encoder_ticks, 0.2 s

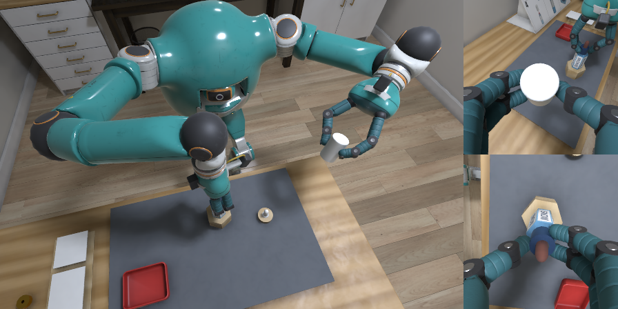R joints 125 64 -68 96 -75 103 -124, 519 -150 971, 0 0 -100, 99 13 0, 16, tips 0 -18 144, 12 17 146, -12 16 146. L joints 91 69 -18 106 -76 70 -97, 551 102 1096, 35 -79 -51, -92 -40 0, 25, tips 0 21 145, 12 -21 147, -12 -21 146. Torso joints 346. Base. Camera 744 -187 1496, -52 18 -84, 35 94 -1
3470,2773,1277,3143,1197,3215,638,16,0,-18,144,12,17,146,-12,16,146,3082,2833,1843,3257,1183,2848,942,25,0,21,145,12,-21,147,-12,-21,146,346,0,0,2048

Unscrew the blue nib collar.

3455,2766,1304,3138,1186,3236,332,1,0,-6,140,12,6,142,-12,7,143,3084,2833,1843,3257,1183,2849,943,10,0,-3,134,12,-2,140,-12,-2,139,346,0,0,2048
